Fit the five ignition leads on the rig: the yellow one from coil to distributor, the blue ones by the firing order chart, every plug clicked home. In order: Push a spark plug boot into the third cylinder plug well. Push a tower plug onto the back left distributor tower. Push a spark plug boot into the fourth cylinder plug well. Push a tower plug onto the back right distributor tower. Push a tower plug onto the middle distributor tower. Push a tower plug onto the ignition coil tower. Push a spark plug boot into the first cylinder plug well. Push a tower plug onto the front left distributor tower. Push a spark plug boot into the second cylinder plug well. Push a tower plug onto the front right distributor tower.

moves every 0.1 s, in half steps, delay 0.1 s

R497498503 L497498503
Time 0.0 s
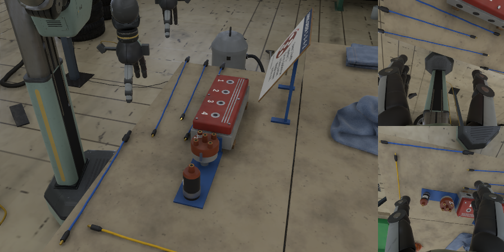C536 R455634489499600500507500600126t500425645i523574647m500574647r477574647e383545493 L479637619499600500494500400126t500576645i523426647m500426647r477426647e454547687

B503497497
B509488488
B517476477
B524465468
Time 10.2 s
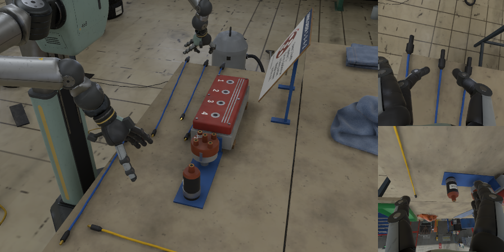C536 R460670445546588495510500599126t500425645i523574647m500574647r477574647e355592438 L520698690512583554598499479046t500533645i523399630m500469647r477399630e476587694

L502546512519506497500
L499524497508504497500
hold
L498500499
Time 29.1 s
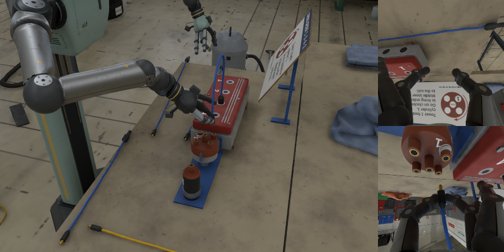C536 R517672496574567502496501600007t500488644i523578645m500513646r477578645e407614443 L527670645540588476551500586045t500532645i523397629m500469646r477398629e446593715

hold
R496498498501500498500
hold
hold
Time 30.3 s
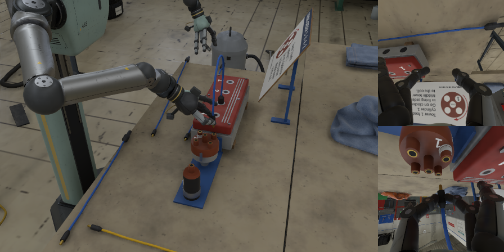C536 R518673497574567503496500600007t500488644i523578645m500513646r477578645e406615443 L526670645540588476551500586045t500532645i523397629m500469646r477398629e446593715

R502524494507498505500
R502526496503498503500
R499520497
R498514499
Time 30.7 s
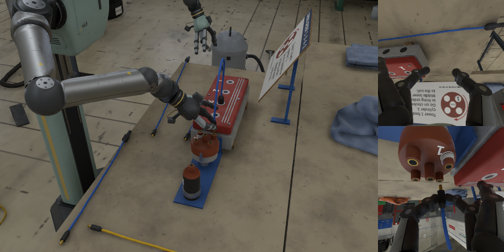C536 R519678496572569506496496600007t500488644i523578645m500513646r477578645e407616444 L527670645540588476551500586045t500532645i523397629m500469646r477398629e446593715

R496512498
R496510498
R496506498502500501500
hold
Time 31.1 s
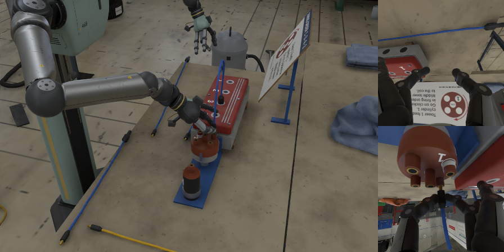C536 R519681496572569506496496600007t500488644i523578645m500513645r477578645e406618444 L526670645541588476551500586045t500532645i523397629m500469646r477398629e446593715

hold
R497510501
R497518501502500501500
R496524500504500502500
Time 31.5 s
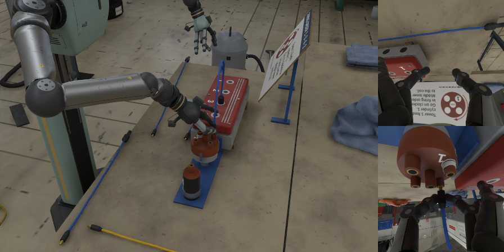C536 R519682496572569506496495600007t500488643i523578645m500513645r477578645e406618444 L526670646541588476551500586045t500532645i523397629m500469646r477398629e446593715

R496526498504500502500
R496530500
R496530500503500503500t500528484m500456468
R496524500t500529483i500499500m500456469
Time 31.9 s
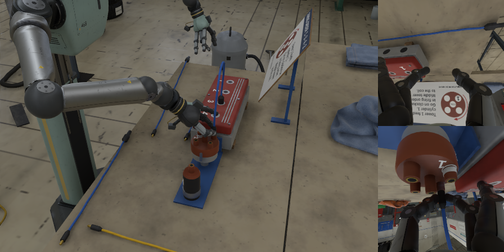C536 R519684496573568507496493600007t500488643i523578645m500513645r477578645e406619444 L526670646541588476551500586045t500532645i523397629m500469646r477398629e446593715

hold
hold
R496514500
R496504500
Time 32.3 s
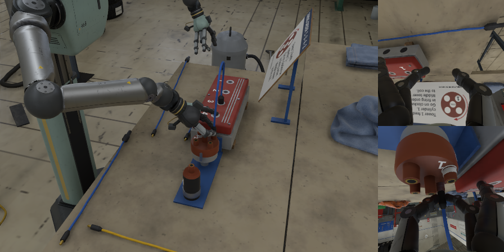C536 R519684496573568508496492600007t500489643i523577645m500513645r477578645e406619444 L526670646541588476551500586045t500532645i523397629m500469646r477398629e446593715

R497498501
R497492501
hold
hold
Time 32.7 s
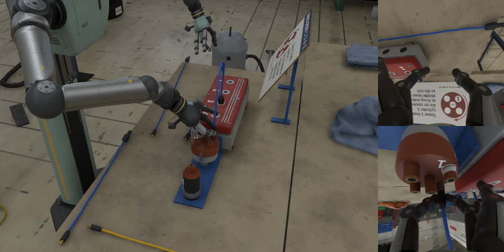C536 R519683496571570508496492600007t500488643i523577645m500513646r477578645e406619444 L527670645540588476551500586045t500532645i523397629m500469646r477398629e446593715

R497496501t500523488m500465479
R498500499t500508497m500487495
Rt500499500m500500501
R494496500m500501500
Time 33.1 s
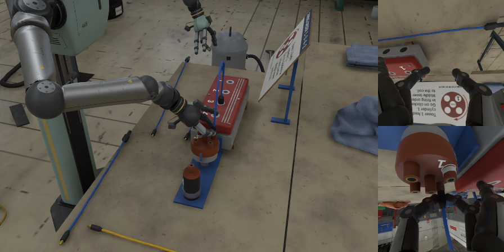C536 R519683496572569508496492600009t500488644i523577645m500514646r477578645e406619444 L526670645541588476551500586045t500532645i523397629m500469646r477398629e446593715

R477480499
R454464501502502501500t500500499m500500499e474474483
R431468511511512509500t500497499i500502499m500502499r500502499
R418484521522522520500t500492501i500512494m500507500r500513493
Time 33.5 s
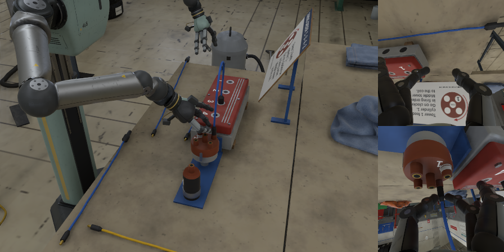C536 R512679496571570508498491600011t500486643i523577645m500515646r477578645e403616442 L527670645540588476551500586045t500532645i523397629m500469646r477398629e446593715

R421498524529528525500t500488501i500517491m500510500r500518489
R429508525530532527500t500486502i500514492m500512501r500518488
R431512526531534530500t500487501i500513491m500510501r500512491
R432514529531534530500i500510492r500508494
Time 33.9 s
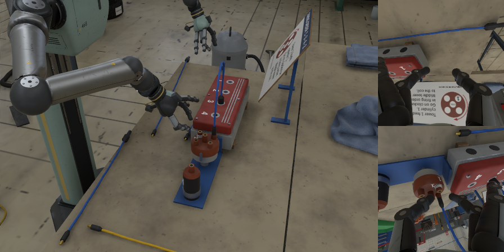C536 R495679501559580510523472593033t500475645i523593637m500526646r477595635e400614441 L526670645541588476551500586045t500532645i523397629m500469646r477398629e446593715

R432516529532534528500m500504500r500505496e504494500
R432518529532532528500t500497500
R435518528532532528500i500502498r500501499
R432520529533532531500
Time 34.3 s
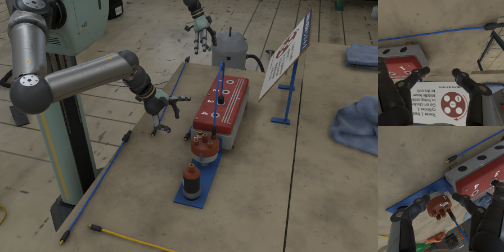C536 R479683508543589518555459573045t500468645i523601630m500531647r477602630e399613440 L526670645541588476551500586045t500532645i523397629m500469646r477398629e446593715

R435518528531532530500i500501499
R435518528532532528500
R434520525530532527500
R433520527530532527500
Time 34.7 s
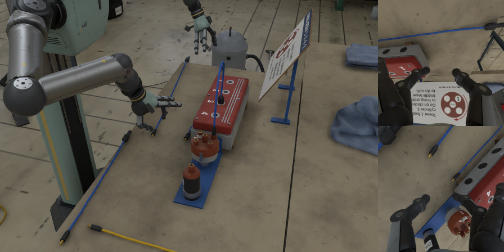C536 R467687514531591528576459550046t500468645i523602629m500531647r477602630e395614440 L527670645540588476551500586045t500532645i523397629m500469646r477398629e446593715

R433520527532532528500
R436522526533532526500
R436522526531532525500
R434524525530532527500
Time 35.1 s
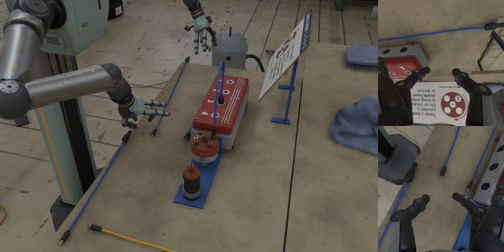C536 R452692520521588543593468520046t500468645i523602629m500531647r477602630e386615438 L526670645540588476551500586045t500532645i523397629m500469646r477398629e446593715

R436528524532532528500
R438534525533532526500
R444540521529532525500
R453546515527528524500
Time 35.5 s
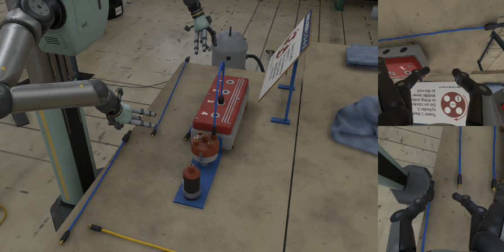C536 R437699527516579559599490487046t500468645i523602629m500531647r477602630e373615438 L526670645541588476551500586045t500532645i523397629m500469646r477398629e446593715

R471544508519520516500
R488536504511512509500e499508502
R497520501
hold
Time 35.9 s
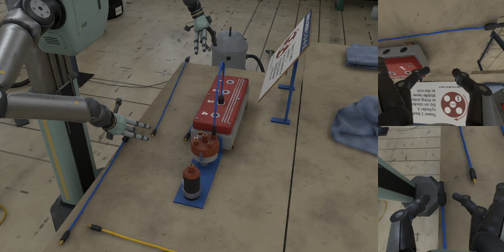C536 R434707528515574565597500477046t500468645i523602629m500531647r477602630e371617438 L526670645541588476551500586045t500532645i523397629m500469646r477398629e446593715

hold
hold
R496508498t500504500m500496500
R497516497t500505500m500495500
R499522497t500505500m500495500
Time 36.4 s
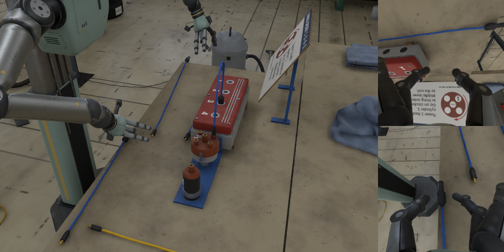C536 R434708528516574565597500477045t500468645i523602629m500531647r477602630e372617439 L526670645541588476551500586045t500532645i523397629m500469646r477398629e446593715

R499526497t500505500m500495500
R496528498t500505500m500495500
R498526499t500505500m500495500
R498520499t500505500m500495500
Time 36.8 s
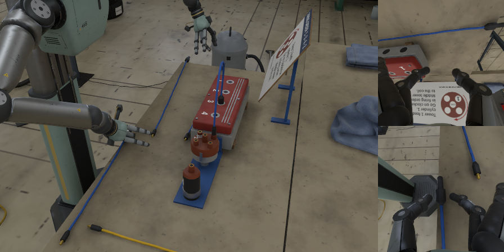C536 R434713527515574565597500477033t500474645i523602629m500524647r477602630e373620439 L526670645540588476551500586045t500532645i523397629m500469646r477398629e446593715

R498512499t500505500m500495500
R498506499t500505500m500495500
Rt500505500m500495500
Rt500505500m500495500
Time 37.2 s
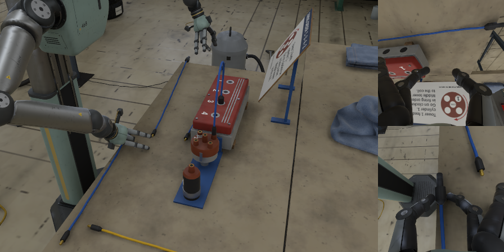C536 R434716527516574565597500477022t500479645i523602629m500519647r477602630e373622440 L526670645540588476551500586045t500532645i523397629m500469646r477398629e446593715

Rt500501500m500498500
Rt500512495i500498502m500480491r500498502
Rt500524488i500495505m500464479r500494505
Rt500528485i500494505m500460474
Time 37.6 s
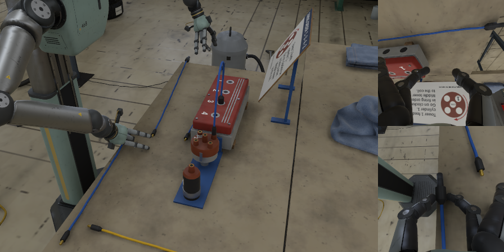C536 R434717527516574565597500477016t500482645i523602630m500516646r477602630e373622440 L526670645541588476551500586045t500532645i523397629m500469646r477398629e446593715

Rt500522489i500494505m500468482r500494505
Rt500524488i500494505m500466480r500494505
Rt500525486i500493505m500463476r500494505
R497496501t500528484i500493505m500460472r500494505
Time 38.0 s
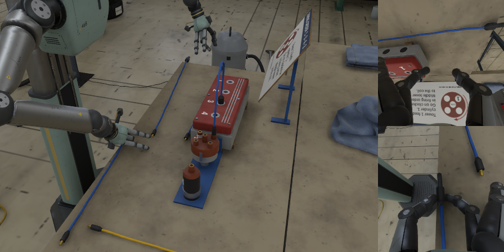C536 R434716527516574565597499477010t500485643i523596635m500513645r477599632e373622440 L526670645540588476551500586045t500532645i523397629m500469646r477398629e446593715

R499476502498500499500r500493505
R506454507494496498500i500494503m500459472r500492506
R521438522487490495500t500525486i500495503m500462475r500494504
R536432538479482489500t500520490i500494503m500468482r500493504
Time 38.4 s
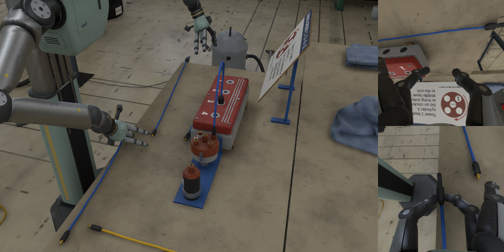C536 R435710528516576563598497479008t500486643i523587641m500512644r477592638e375620439 L526670645541588476551500586045t500532645i523397629m500469646r477398629e446593715

R550436548474478485500t500515494i500493504m500476488r500494504
R554448552472478484500t500516493i500495503m500474487r500494503
R555454555472478484500t500515493i500496502m500475487e627526532
R555456557472478484500t500514495i500499500m500478490r500499501e643516545
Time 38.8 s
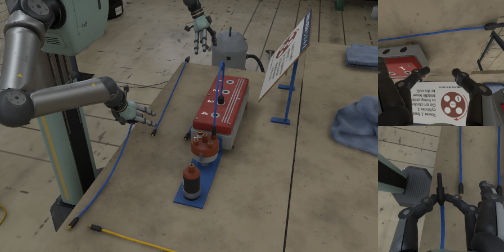C536 R446698538516585549599484496010t500485643i523581645m500513645r477584643e396625443 L527670645540588476551500586045t500532645i523397629m500469646r477398629e446593715

R555460557472478484500r500498501e650506561
R555462557472478484500t500517492i500500499m500474486e652490572
R556462559472478484500t500521489i500498500m500469482r500501499e656456583
R554462559471478486500t500524487m500465478r500501499e653418592
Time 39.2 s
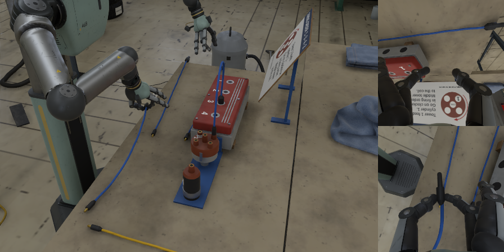C536 R459690550520592534595473517010t500485644i523579644m500513645r477581644e428622458 L527670645540588476551500586045t500532645i523397629m500469646r477398629e446593715

R555462557472478484500t500526485m500462474r500499500e636392601
R554464554472478484500t500528483m500458470e615378611
R554464552472478484500m500459471r500497501e592370619
R558462549472478484500t500528484r500497501e569370623
